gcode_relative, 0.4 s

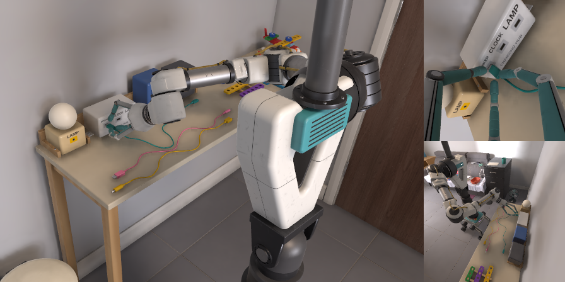R 677 -8 56, 80 10 -59, -58 -8 -81, 20, tips 0 -22 199, 10 10 200, -12 7 199. Base. Camera -318 578 831, 56 -59 -58, -68 -73 8

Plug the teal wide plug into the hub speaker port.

G91 G1 X-14.1 Y-2.3 Z14.2 A-0.5 B6.2 C-1.3 S0.0
M100 (thumb) 0.0 3.7 0.5
M100 (index) 0.8 -0.3 0.2
M100 (middle) 0.5 -0.4 0.2
